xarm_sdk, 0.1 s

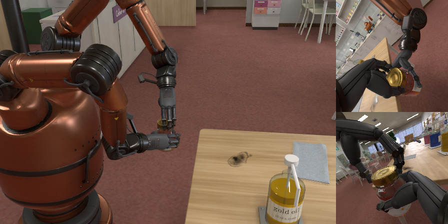R 449 15 72, 13 93 -33, 99 -14 -1, 63, tips 12 1 105, 16 81 106, 2 73 106, -12 76 103. L 445 6 126, -4 -1 -100, -30 95 0, 51, tips 13 -10 105, 18 -72 105, 4 -74 105, -10 -68 102. Camera 635 -970 664, -16 88 -45, 99 16 -3
right.set_servo_cartesian([449.1, 15.3, 71.7, -179.0, -70.4, 81.2])
right.set_gripper_position(669)
right.move_thumb(12.4, 1.2, 105.2)
right.move_index(16.2, 81.3, 106.3)
right.move_middle(2.4, 73.3, 106.4)
right.move_ring(-11.9, 75.8, 102.9)
left.set_servo_cartesian([444.9, 6.2, 125.8, -180.0, -2.3, -162.3])
left.set_gripper_position(533)
left.move_thumb(12.8, -9.9, 104.6)
left.move_index(18.4, -72.4, 105.3)
left.move_middle(3.5, -73.5, 105.1)
left.move_ring(-10.0, -67.8, 102.3)

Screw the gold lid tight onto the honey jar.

right.set_servo_cartesian([448.2, 15.4, 72.9, -179.4, -70.1, 81.7])
right.set_gripper_position(514)
right.move_thumb(13.3, 35.0, 103.2)
right.move_index(17.8, 66.2, 108.5)
right.move_middle(3.7, 57.8, 103.8)
right.move_ring(-10.4, 67.1, 102.4)
left.set_servo_cartesian([445.1, 9.0, 123.1, -179.9, -2.4, -185.0])
left.set_gripper_position(376)
left.move_thumb(14.5, -52.9, 88.7)
left.move_index(17.0, -46.1, 100.5)
left.move_middle(4.2, -58.1, 102.9)
left.move_ring(-9.1, -62.2, 101.8)
